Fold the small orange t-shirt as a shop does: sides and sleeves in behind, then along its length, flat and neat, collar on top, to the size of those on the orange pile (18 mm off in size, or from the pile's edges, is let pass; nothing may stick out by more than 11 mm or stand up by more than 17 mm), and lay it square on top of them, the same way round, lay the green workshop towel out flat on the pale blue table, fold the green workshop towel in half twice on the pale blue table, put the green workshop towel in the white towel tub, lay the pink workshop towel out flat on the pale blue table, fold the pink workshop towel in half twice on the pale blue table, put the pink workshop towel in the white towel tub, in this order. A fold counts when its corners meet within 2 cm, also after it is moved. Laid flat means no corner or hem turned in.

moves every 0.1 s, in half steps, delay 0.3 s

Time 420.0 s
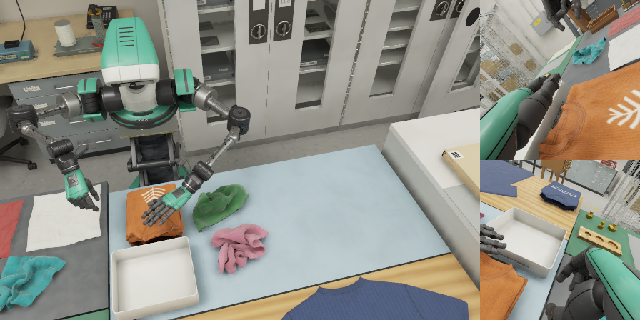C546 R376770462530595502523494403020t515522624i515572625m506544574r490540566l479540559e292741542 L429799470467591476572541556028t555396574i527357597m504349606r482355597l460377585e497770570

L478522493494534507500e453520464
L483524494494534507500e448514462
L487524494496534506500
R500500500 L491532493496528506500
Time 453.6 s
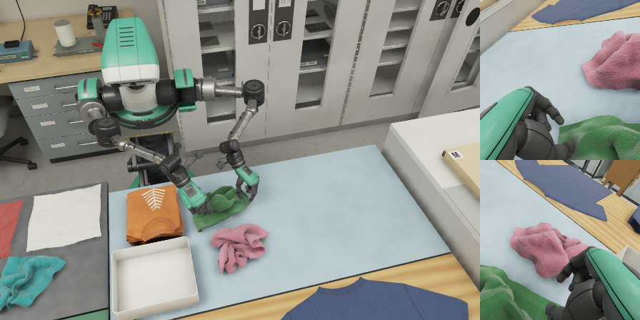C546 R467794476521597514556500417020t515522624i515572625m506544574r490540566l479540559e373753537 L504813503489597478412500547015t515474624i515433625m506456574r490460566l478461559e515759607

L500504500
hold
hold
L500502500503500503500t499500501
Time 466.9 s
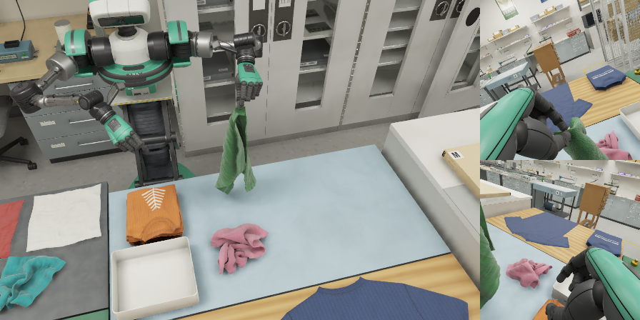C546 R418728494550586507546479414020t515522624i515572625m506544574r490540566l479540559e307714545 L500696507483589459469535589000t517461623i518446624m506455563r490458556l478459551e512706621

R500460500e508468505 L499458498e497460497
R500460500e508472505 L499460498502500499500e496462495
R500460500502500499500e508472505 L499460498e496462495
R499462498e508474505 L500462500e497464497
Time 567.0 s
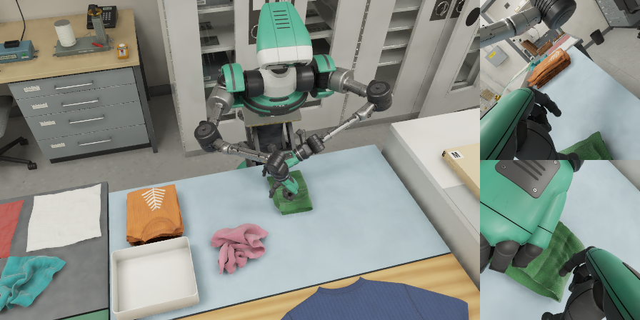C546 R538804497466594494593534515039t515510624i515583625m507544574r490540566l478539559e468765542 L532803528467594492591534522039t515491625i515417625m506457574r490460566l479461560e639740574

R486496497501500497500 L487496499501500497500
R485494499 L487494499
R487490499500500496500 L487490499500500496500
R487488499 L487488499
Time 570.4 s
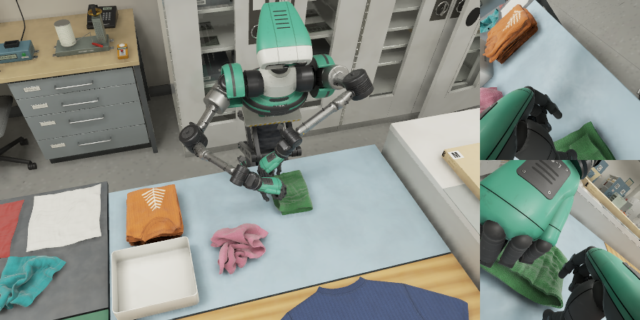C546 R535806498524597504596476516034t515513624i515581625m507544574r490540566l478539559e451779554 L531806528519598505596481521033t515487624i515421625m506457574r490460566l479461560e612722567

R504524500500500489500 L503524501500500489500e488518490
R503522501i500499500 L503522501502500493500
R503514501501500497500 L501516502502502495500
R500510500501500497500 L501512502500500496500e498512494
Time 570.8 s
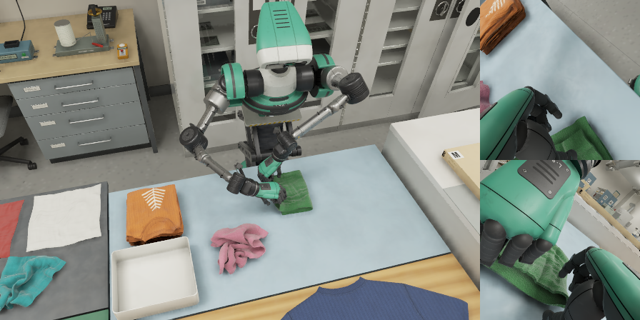C546 R536812498534594505593466516034t515513624i515581625m507544574r490540566l478539559e451783556 L532811528528596506594471520032t515486624i515421625m506457574r490460566l479461560e609725565

R501506502 L500506500
L500502500
hold
hold
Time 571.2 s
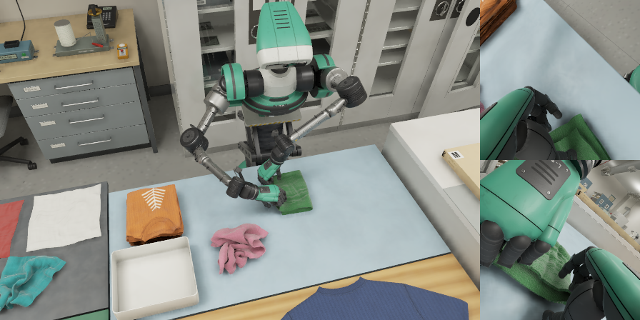C546 R537815498536593506592463516034t515513624i515580625m507544574r490540566l478539559e452784557 L532814528531595507593468520032t515486624i515421625m506457574r490460566l479461560e608728564

hold
R502498499499500496500t500503500i500498500 L503498501501500497500t500497500i500502500l500500499
R503500501500500494500t500509500i500492500m500500499r500500499l501500499 L504500500502500495500t500492499i500508499m500500498r500500499l500500498e499510498
R504500500501500491500t500501500i500499500m500500501r500500501l501500501e499506503 L504500500502502493500t500499500i500501500m500499500r500500501l501500500
R504502500503500490500t500506499i501494499m500500499r500500499l501500500 L503500501502500493500t500494499i500506499m500500499r500500499l500500499
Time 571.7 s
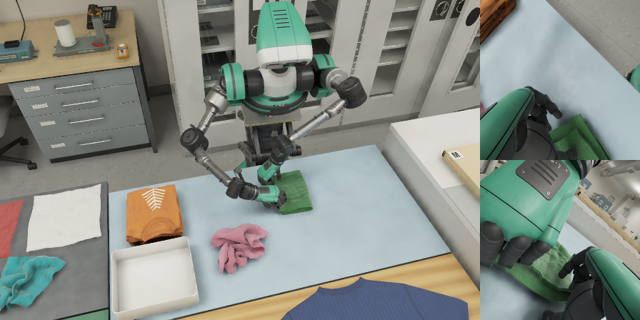C546 R537815498536593506592463516034t515513624i515580625m507544574r490540566l478539559e452784557 L532815528532595507593468520032t515486624i515421625m506457574r490460566l479461560e608728564

R504498500502500489500t500501500i500499500m500500501r500500501l500500501 L503496501500500494500t500500501i500500501m500500501r500500501l500500501
R504502505502500489500t500504500i500495500m500500499r500500499l500500499 L503500503502500493500t500496500i500505500r499500500l500499500
R505500502501500491500t501510499i501490499m500500497r500500498l500500498 L503500501502500493500t500500501i500500501r500500501l500500501
R504500500501500491500t500503500i500498500m500500501r500500501l500500501 L503500501502500493500t500495499i500505499l501500500
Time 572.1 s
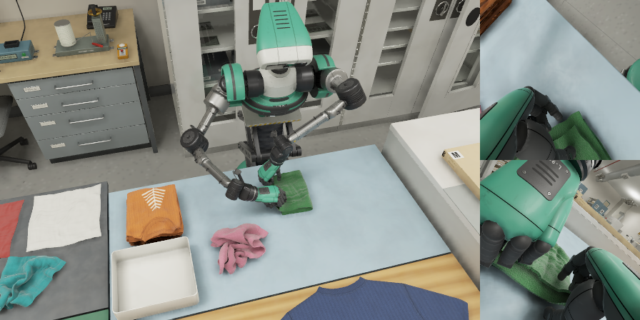C546 R538815498542591507589458515025t515519624i515574625m507544574r490540565l479539559e452786557 L533814528536593508591463519023t515480624i515427625m507457573r490460565l479461559e607728564

R502500499501500491500t500504500i500497500m500500501r500500501l500500501 L503500501502500493500t501489498i501511498m500500497r500499498l500500498
R503500501502500489500t499499501i499502501m500500502 L503500501502500493500t500498500i500502500m499500500r499500500l501500500
R503500501501500491500t500505499i500495499 Lt500497500i500504500
R503500501502500493500t501513497i502487497m500500497r500500497l500500497 L503500501500500496500t500495499i500505499m500499500r500500499l500500499e502510499
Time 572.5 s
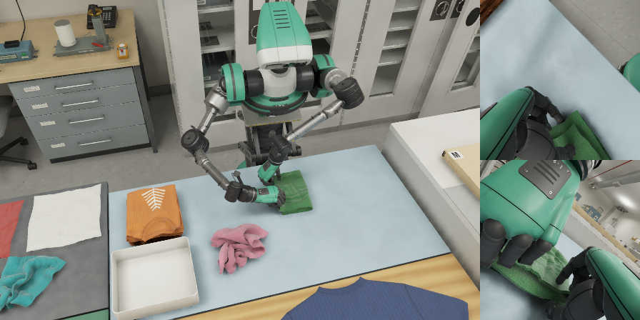C546 R539815498548587508586451515016t516525624i516569625m507543573r490540565l479539559e452788558 L534815528540591509589459519018t515477624i515430625m507457574r490460566l479461560e605728563

R503498501499500503500t500499500i500501500m499500500r500500501l501500500 L504498500499500503500t500496499i500505499m500500499r500500499l500500499e515508499
R503498501499500509500t499495501r500500501l500500501 L504498500497500510500t500501500i500498500m500500501r501500500
R504492500497500514500t499499501i499502501r500500501l500500501 L504494500497500514500t499505501i499494501r500500501l500500501
R503496503497500514500t500508499i500492499m500500498r500500497l500501498 L504498505499500513500i499496501r500500501
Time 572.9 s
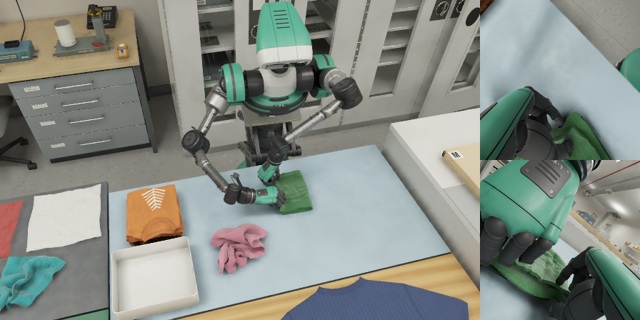C546 R539815498553584509583446514005t516532623i517561623m507543572r490540564l479539558e452790559 L534815529543590510588456518008t516470623i516437624m506456573r490460565l479461558e605729563

R503496501497500514500t501515496i501485496m501500497l501500497 L503496501497500514500r500500501
R502494499497500516500t500498501i499503501m500500501r500500501l500500501 L503496501497500514500t500500501
R504494500499500515500t499492502l500500502 L504494500497500514500
R505492502499500513500t499491502i499507502l500500502 L504494500499500513500
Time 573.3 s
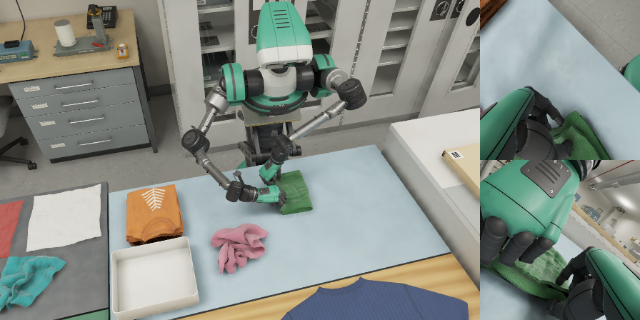C546 R540814499545589507588455515005t515533623i516561624m506543572r490540564l479540558e452787557 L535814529535593508591464519014t515474624i515433625m506457574r490460566l478461559e611730564

R503494503499500513500t500497500i500502500 L503494501497500514500t501494499i501506499m500500499r500500499
R503494501497500514500t500501500i500499500 L503496501496500512500t500498500i500502500m500499500r499500500
R503494501497500516500 L503496501496500512500m500500501r500500501
R504494500497500514500t500502500i500498500 L504496500499500513500m500500501r500500501
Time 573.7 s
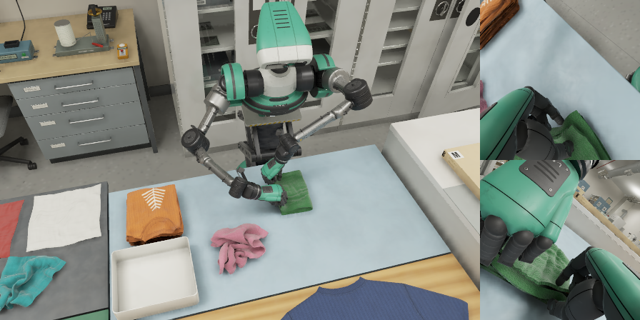C546 R540813499536593506592464516013t515527625i515566626m506543574r490540566l479539559e453784555 L535813529526596506594473520013t515473625i515433625m506457574r490460566l478461559e617731565

R504496500497500514500t501506499i501495499 L507496502499500513500t500494499i500505499m500500499r500500499
R505496502499500513500t500502500i500498500 L505498502497500514500t501488497i502511497m500500497r500500497l501500497
R505494502499500513500t500504499i500495499 L504496500497500514500t501483495i502516495m500500497e527508509
R505496502499500513500t501510497i501490497m500500497r500500498l500500498 L504496500497500516500m500500497r500500497
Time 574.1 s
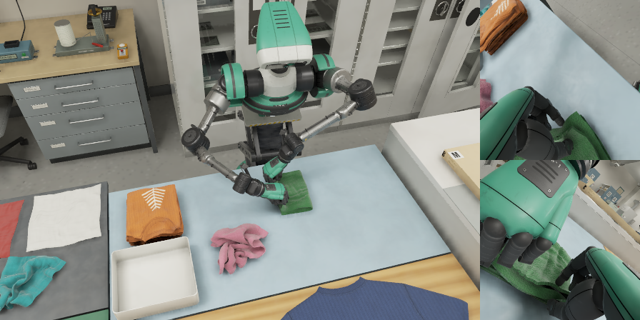C546 R540813499526596504595473516010t515529624i515565626m506543574r490540566l479539559e454781554 L535813529517598504596482520011t515471625i515435625m506457574r490460566l478461559e622733566

R504496500497500514500t502517494i503483494r500500497 L505496502497500516500i501509497m500500497r500500497l501499498
R504498500497500514500t501516494i502485494m500500497l501500497 L506498504497500514500t501489496i502511496m500500497r500500497l501499498
R504496500496500512500t501515495i502485494m500500497r500500497 L507498502497500514500t501487495i502513495m500500497r500500497l500500498
R505496502498500511500m500500497r500500497l501501498 L505498502497500514500t501486495i502514495m500500497r500500497l500500498
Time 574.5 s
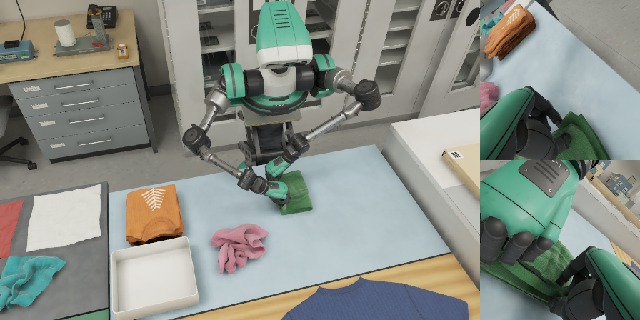C546 R541812499517598503597483517000t516536623i516557624m506543572r490540565l479539558e455779552 L536812529507600502598493521000t516463623i516443623m506456570r490460563l479461556e628735568

R505496502500500511500t502516494i503485494m500500497r500500497l500500498 L505500502498500511500t501485494i503515494m500500497l500500498
Rt501516494i503484494m500500497r500500497l500500498 L504498500499500509500i503516494m500500497r500499498l500499498
R502500499499500503500m500500497l500500498 L504500500500500506500t501484494m500500497r500499498
R502498499m500500497r500501497l500501498e497494497 L503498501500500504500m500499498l500499499
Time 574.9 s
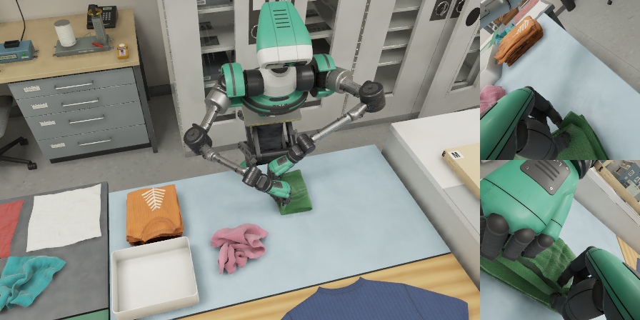C546 R541812499508600501598492517000t516538623i516556624m506544569r490540561l479540555e457777550 L537812529497600499598503521000t516462623i516443624m506456567r490460559l479460553e633738570

R503498501499500498500t501517494i502483493m500500497l500501498 L503498503i502517493r500499499l500499499e506496504
R503498501m500501498 L505498502499500503500t501484494m500499499
R503498501501500497500i503483493r499501499l500501499 L504498500499500503500i503517493r499499499
R503500501501500497500t501518493m500501499 Lr499499499
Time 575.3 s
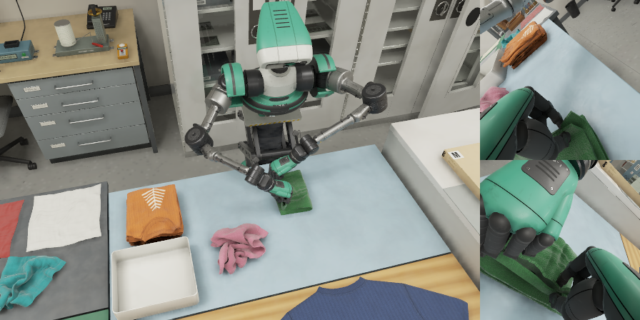C546 R542812499506600500598494517000t516537623i517556624m506544565r491541558l479540553e457776549 L537812529493600499598507521000t516461623i517443624m506456563r490459557l478459552e635740571

Ri503482492r499501499l500501499 L503500501r500498499
Rr500502499
R500498500t502518493 Lr500499500
hold
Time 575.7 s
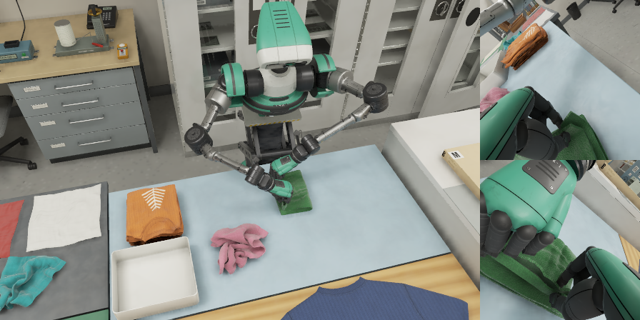C546 R543811499508600501598492517000t516538623i516556624m506545563r490542556l478541551e457776550 L538811529492600498597508521000t516461623i516443624m506455563r490458556l478458551e636740572

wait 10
R503494501 L503494501
R507488502 L507486502
R512478504499500503500 L511478502499500498500
R517474505 L514474503501500497500
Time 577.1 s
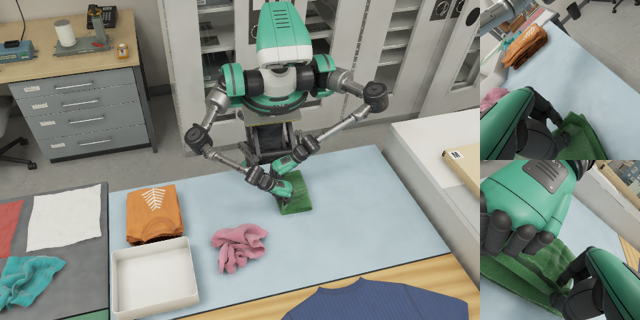C546 R543811499508600501598492517000t516538623i516556624m506545563r490543556l478542551e457776549 L538811529492600498598508521000t516461623i516443624m506455563r490457556l478458551e636740572

R522468507499500503500 L517470505500500496500
R524466506501500502500 L521466505500500496500
R525466506500500504500 L521466505500500496500
R525468506 L524466506502500495500t501483494
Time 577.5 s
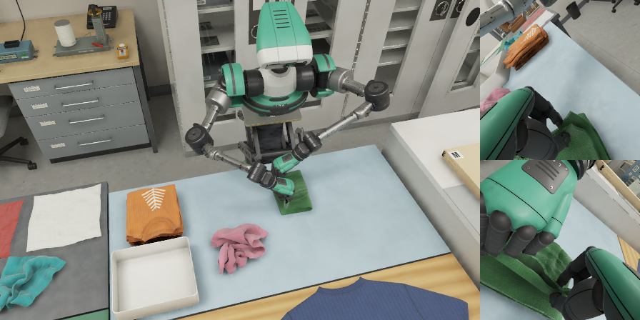C546 R545807500507600501598493517000t516538623i516556624m506545563r490543556l478542551e459774548 L541807530493600499598507521000t516461623i516443624m506455563r490457556l478458551e638738574

R528468507500500504500 L525468506e513480517
R528466507 L527468505
R530466506500500504500 L528468507501500497500i503518493
R530468506 L531468508
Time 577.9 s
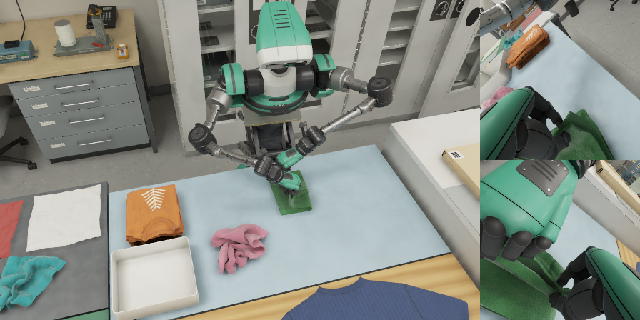C546 R550801501505600500599495516000t516538623i516556624m506545563r490543556l478542551e463771546 L545801531497600499598503521000t516461623i516443624m506455563r490457556l478458551e641734577

R532472507500500504500 L530470506
R532476507 L532476505501500497500t501482493i503519493
R535480508499500503500 L532482507
R535484508 L535486508i504519492
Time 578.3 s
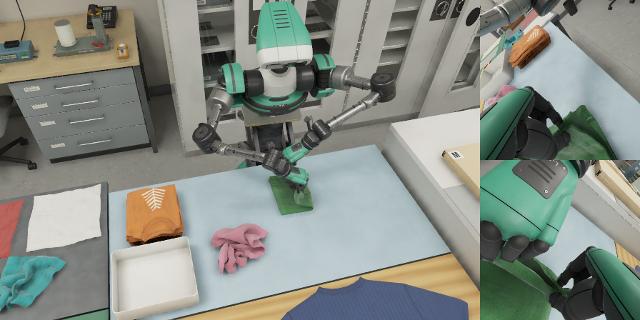C546 R556794502502600500599498516000t516538623i516556624m506545563r490543556l478542551e469768543 L551795532498600500598502521000t516461623i516443625m506455562r490457556l478458551e645732582

R538488510 L538488510t502480492i504519492
R540490509 L540488509e524500530
R541490508e529484491 L542490510
R541492508e530486493 L542492510i493515493
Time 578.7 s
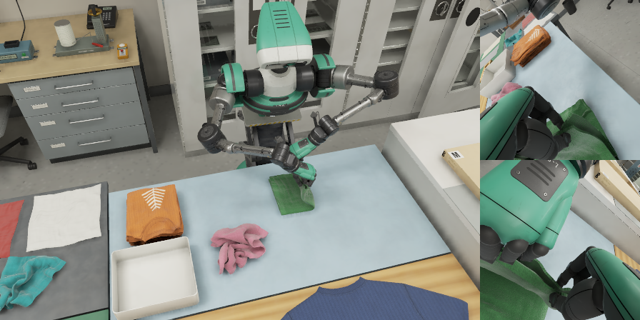C546 R563791503501600500599500517000t516538623i516556624m506545563r490543556l478542551e474766541 L558791533499600500598501521000t517462624i520444625m506455562r490457556l478458551e650733586

R540494509 L540498511
R538498510500500500500 L538500510i496516492
R535504508 L535506508t508483494i502518492
R535512508 L535512508
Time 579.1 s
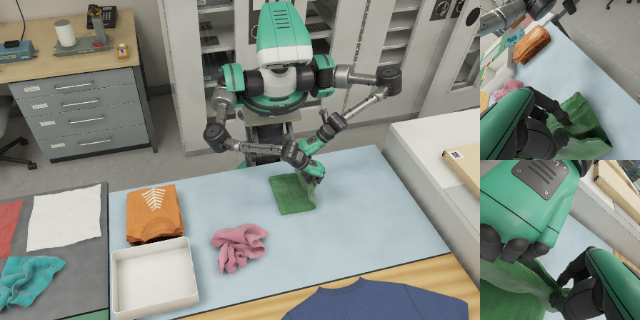C546 R571789505500600500599500517000t516538623i516556624m506545563r490543556l478542551e480764540 L566789535499600500598501521000t510459623i520446625m506455562r490457556l478458551e655734593

R534520507 L534520507
R533526509 L532524507
R532528507 L532528507
R531530508 L531530508
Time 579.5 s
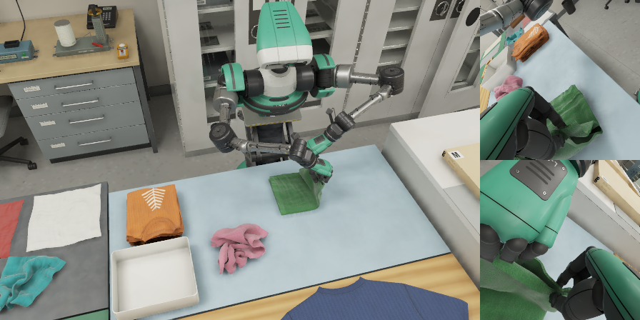C546 R578791506500600500599500517000t516538623i516556624m506545563r490543556l478542551e486764540 L573791536499600500598501521000t508459622i516446625m506455562r490457556l478458551e659737597

R531530508 L531530508
R530530506 L530530506e512506521
R530526506 L530528506e509508518
R530526506 L530528506
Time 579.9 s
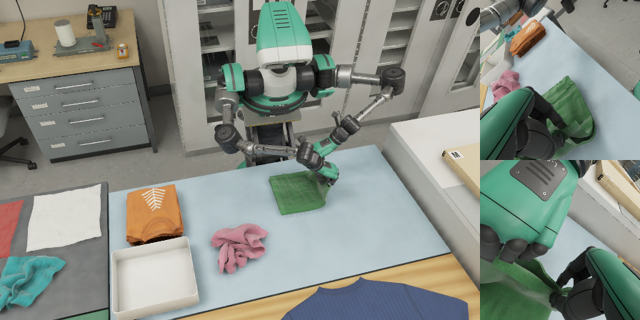C546 R585797508500600500599500517000t516538623i516556624m506545563r490543556l478542551e491767540 L580797538499600500598501521000t508459622i517445625m506455562r490457556l478458551e662741602

R531526508 L528528507t509482493
R528530507 L529530509
R528530507 L528528507
R527528505 L528528507
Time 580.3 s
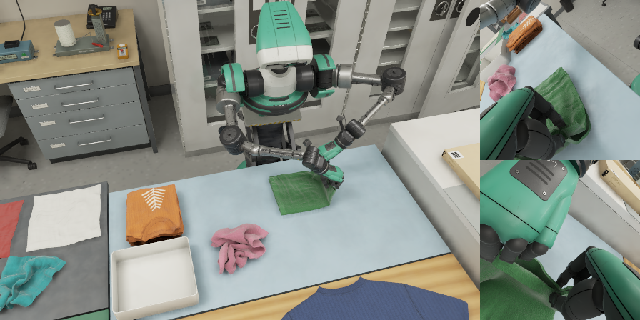C546 R591802509500600500599500517000t516538623i516556624m506545563r490543556l478542551e496769541 L586803539499600500598501521000t508459622i517446625m506455562r490457556l478458551e664743605

R528528507 L528528507
R528528507 L528528507
R528526507 L525526506
R525522506 L525522504
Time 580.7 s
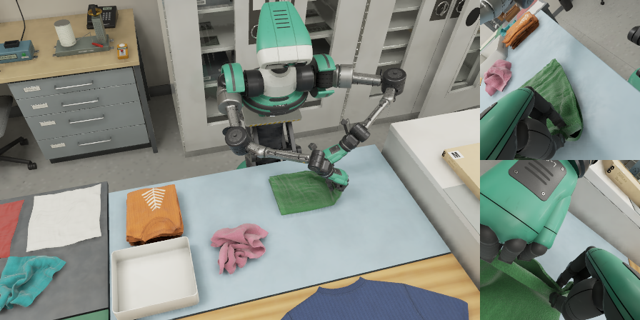C546 R597808510500600500599500517000t516538623i516556624m506545563r490543556l478542551e501771542 L591808540499600500598501521000t508459622i517445625m506455562r490457556l478458551e665746609

R518518504 L520518503
R514512503 L514514503
hold
L503502501
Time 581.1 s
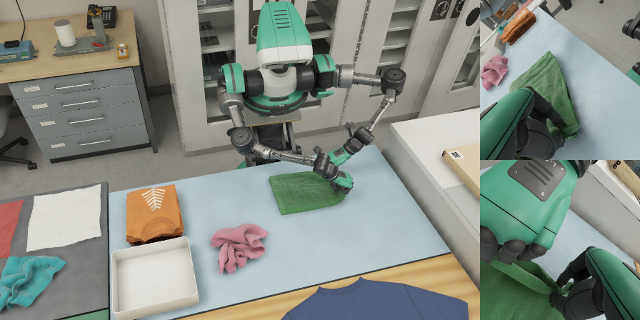C546 R602813511500600500599500517000t516538623i516556624m506545563r490543556l478542551e506772544 L597814541499600500598501521000t508459622i517445625m506455562r490457556l478458551e666748612

hold
hold
hold
Lt509483494
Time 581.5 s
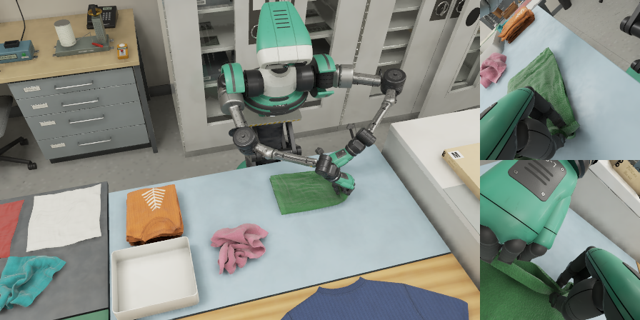C546 R603814512500600500599500517000t516538623i516556624m506545563r490543556l478542551e506772544 L598815541499600500598501521000t508459622i517445625m506455562r490457556l478458551e666749612

Rt501513495i502487495m500500502r500499502l500499501 Lt508488496i502513495m500500502r500501502l500501501
Rt500503499i501497499m500499505r500499504l501498505 Lt508500500i500502499m500501507r500502506l500501503
Rt499496501i499504501m500497508r500498508l500499506 Lt507507502i499495501m500503508l501502506
Rt499496501i499504501m500499508r500499505l501498507 Lt507508502i498494501m500501508r500501507
Rt499496501i499504501 Lt506506501i498495500m500500505r500501505
Rm500501503r500500502 Li498496500l500500502
Rt500499500i500500499m500500502l500500501 Lt501500500i500499500l500500502
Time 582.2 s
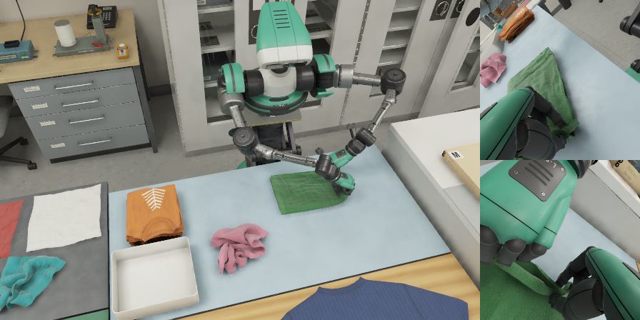C546 R603814512500600500599500517001t515535624i516559625m506543569r490541562l478540556e506772544 L598815541499600500598501521000t512464624i517442625m506457570r490459562l479460556e667749612

Rt500499500i500501500r500500502 Lt499502500i500498500m500500501
Rt500496500i499504500r500499501 Lt499504500i500496500
Rr500499501
Ri500503500
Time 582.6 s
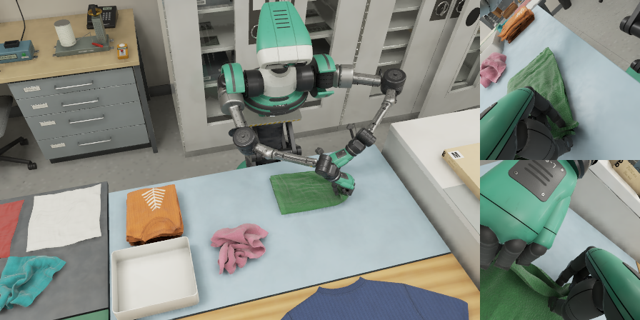C546 R603814512500600500599500517005t515532625i516561625m506543574r490541565l479539560e506772544 L598815541499600500598501521005t516468624i516439625m507457574r490460566l479461559e666749612

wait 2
Rt501498500i500502500 Lt500502500i500497500
Rt501496500i500504500 Lt500504500i500495500
Rt500496500
hold
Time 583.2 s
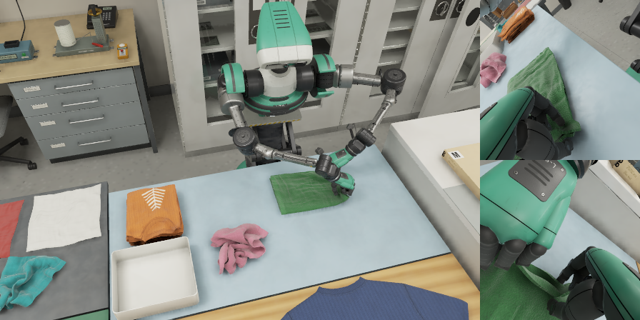C546 R603814511500600500599500517012t515528625i515566626m506543574r490540566l479539560e506772544 L598815541499600500598501521011t515472624i516435625m507457574r490460566l479461559e666749612

hold
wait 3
R504492500 L503490501t500501500
R509482501501500502500t500499500i499501500e510482498 L506478500499500498500i499499500
R513470500e514474497 L510466498
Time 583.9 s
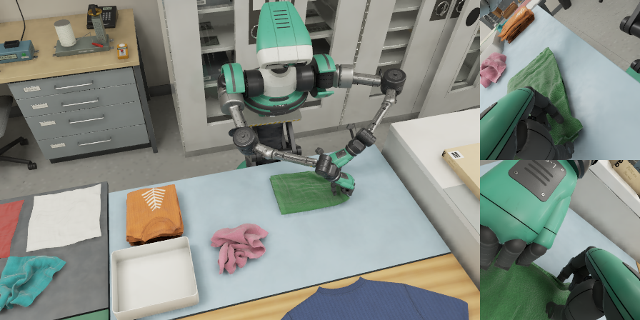C546 R603814512500600500599500517017t515524625i515569626m506543574r490540566l479539560e506772544 L598815541499600500598501521017t515476624i516431625m507457574r490460566l479461559e666749612

R509464497503502501500i500501500e511468496 L512462498t500501500e501486508
R500460496502508499500e495468491 L508460499502490499500
R487458494502514499500t500499500i500501500e477472489 L500462500503480501500t500501500i500499500
R469460492504520500500e459482487 L494466502504474500500
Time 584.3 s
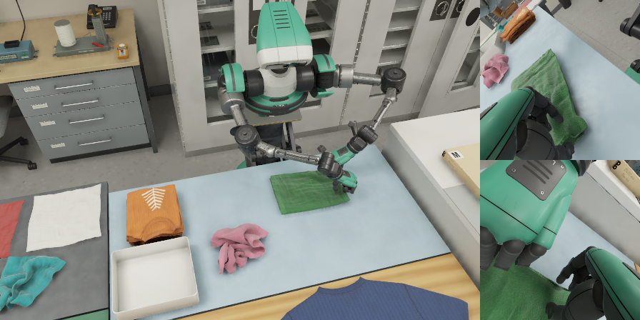C546 R605810511499600500599500516018t515523625i515570626m506543574r490540566l479539560e509768544 L600810541500600500598500521018t515476624i515430625m507457574r490460566l479461559e667748614

R453462489504520500500e448488485 L492470501504472500500
R444468487504522500500e438492487 L493476498504470500500
R439474486504522500500t500499500i500501500e435494490 L491480499503470503500t500501500
R440482488504524500500e436496494 L493484498503470503500
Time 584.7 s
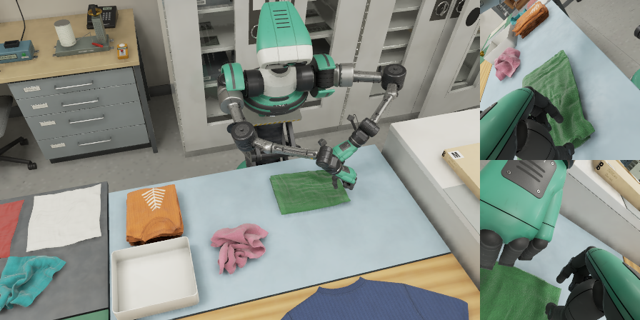C546 R600802510500600502600500505019t515523625i515571626m506543574r490540566l479539560e502764541 L600803541500600502593500536019t515477624i515429625m507457574r490460566l479461559e667745617

R443488491504524500500e438498495 L494492500504472500500
R445494495504526500500 L496496500504472500500
R444496497505528502500 L496498500503472501500
R441496502503530503500 L497496499503472501500
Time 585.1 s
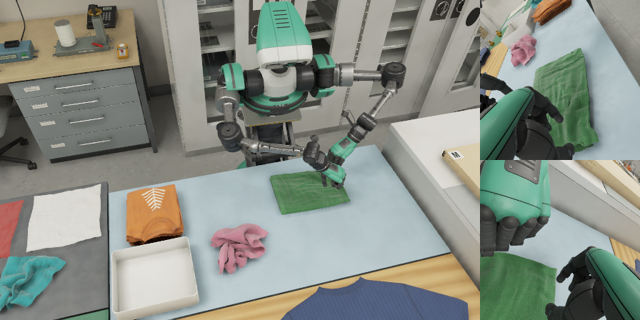C546 R588798507501600505599500488020t515522625i515572626m506543574r490540566l479539560e488763540 L598800541498600504584500554020t515478624i515429625m507457574r490460566l479461559e668745619

R441496507503530503500 L496498501503472501500
R440496509503530501500 L496498501504472499500
R438498512504530500500 L496498500504472499500
R439498514505530502500 L497498499504472499500
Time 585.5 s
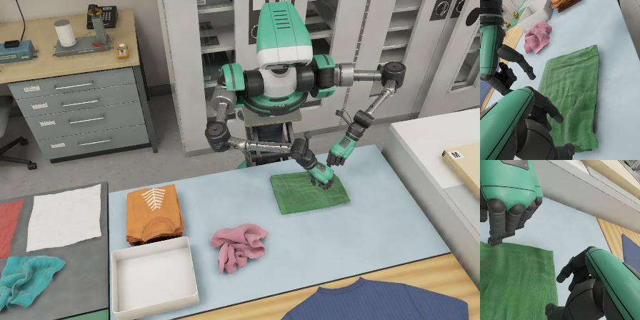C546 R577797508501600507595502468020t515522625i515572626m506543574r490540566l479539560e476763540 L597799541496600506572499570020t515478624i515429625m507457574r490460566l479461559e668745621

R442498515503530503500e442488517 L497498499503472501500
R444498516503530503500 L498498501503472501500
R447498517503530503500 L498498501503472501500
R452500520505530502500 L498500501504472500500
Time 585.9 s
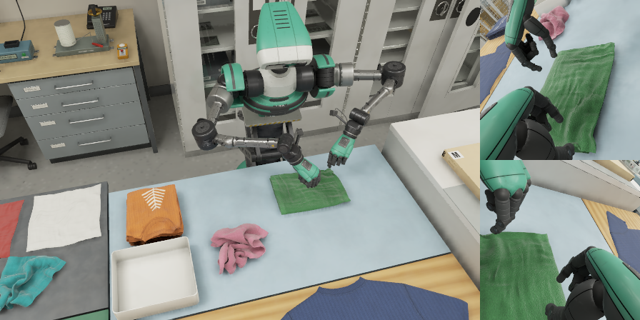C546 R565797510502600509586503449020t515522625i515572626m506543574r490540566l479539560e463762543 L597799541495600507557497582020t515478624i515429625m507457574r490460566l479461559e668745621

R456500520504532500500 L497500499504472500500
R459502522504532500500 L497500499504472500500
R460502523504530500500 L496502501503472501500
R462504525504530500500 L497504503503472501500
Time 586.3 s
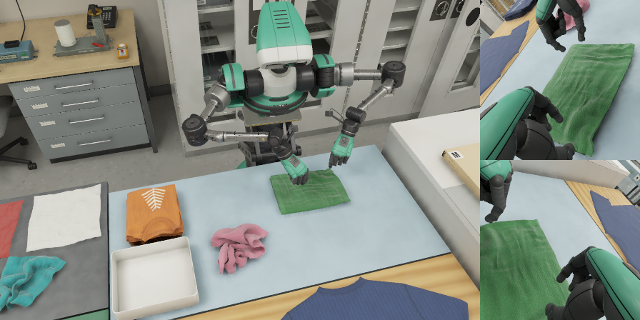C546 R555797514504599511573505432020t515522625i515572626m506543574r490540566l479539560e454761547 L596799541493599509540495592020t515478624i515429625m507457574r490460566l479461559e668745621

R463506526504530500500 L498504505505470502500e496492495
R464510530504530500500 L500504504505470502500
R465510532504530500500 L498504505503472501500
R466514536507532502500 L498508505504472500500
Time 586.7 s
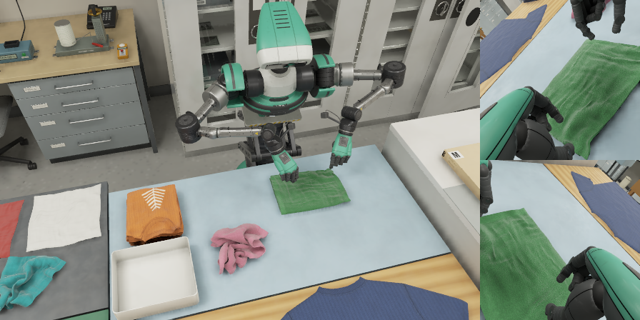C546 R547798519506599513557507418020t515522625i515572626m506543574r490540566l479539560e447761551 L596800541490599509521493598020t515478624i515429625m507457574r490460566l479461559e668744620

R468514535506530500500 L498508505505472502500
R472514534504528500500 L498508505505474502500
R476512532504526500500 L498506507503476501500
R483508528503520501500 L498504505503482501500
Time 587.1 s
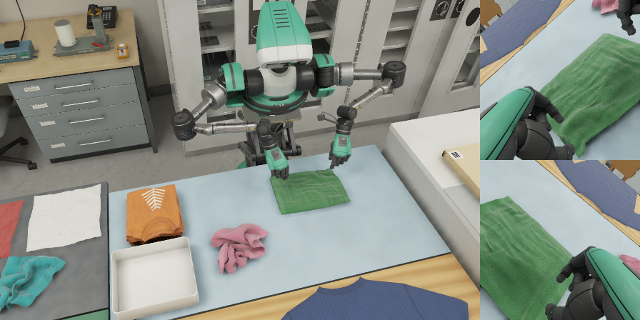C546 R541800526510598515538510408020t515522625i515572626m506543574r490540566l479539560e442761555 L595801542486599510501490600020t515478624i515429625m507457574r490460566l479461559e667743618

R489506521503514501500 L500504504502488499500
R493504511 L501502502500494500500
hold
hold
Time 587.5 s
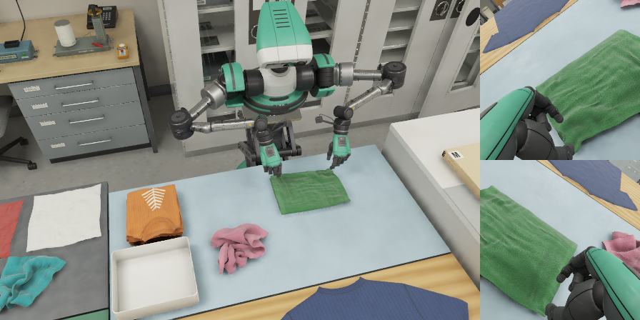C546 R537802531512598515524512404020t515522625i515572626m506543574r490540566l479539560e440761557 L595802543484598510488488599020t515478624i515429625m507457574r490460566l479461559e667742616

hold
R500500500e501492497 L500500500e497490497
R500502500e500488500 L500502500e497486497
Re501486504 Le497482497
